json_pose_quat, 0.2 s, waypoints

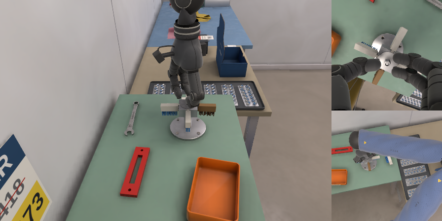R 571 -444 990, 0 1 -100, 3 -100 -1, 20, tips 0 -22 158, 15 20 160, -15 20 160. Base. Camera 767 70 1360, -20 -78 -59, -96 29 -5
{"arm": {"position": [0.571, -0.444, 0.990], "rotation": [0.004, -1.000, -0.014, -0.002], "gripper": 0.020, "thumb": [0.000, -0.022, 0.158], "index": [0.015, 0.020, 0.160], "middle": [-0.015, 0.020, 0.160]}, "base": [0.000, 0.000, 0.000]}

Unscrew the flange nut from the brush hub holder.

{"arm": {"position": [0.570, -0.447, 0.988], "rotation": [0.004, -0.980, 0.198, -0.002], "thumb": [0.000, -0.023, 0.159], "middle": [-0.015, 0.021, 0.160]}}
